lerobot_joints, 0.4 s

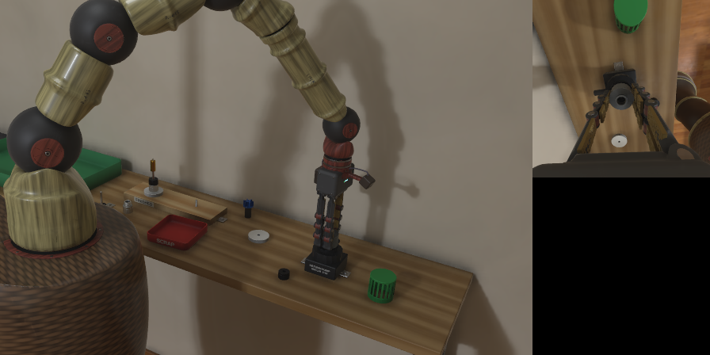R joints 20 31 25 86 0 38 -124, 609 -211 93, 0 0 -100, -97 -24 0, 43. Torso joints 260. Camera -360 -995 792, 63 66 -41, 74 -67 5
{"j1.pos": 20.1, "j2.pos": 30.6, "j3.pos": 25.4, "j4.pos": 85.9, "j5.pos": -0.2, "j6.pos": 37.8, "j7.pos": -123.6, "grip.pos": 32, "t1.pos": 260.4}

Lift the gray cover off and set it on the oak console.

{"j1.pos": 20.3, "j2.pos": 30.2, "j3.pos": 25.5, "j4.pos": 85.9, "j5.pos": 0.3, "j6.pos": 38.4, "j7.pos": -161.1, "grip.pos": 23, "t1.pos": 260.5}
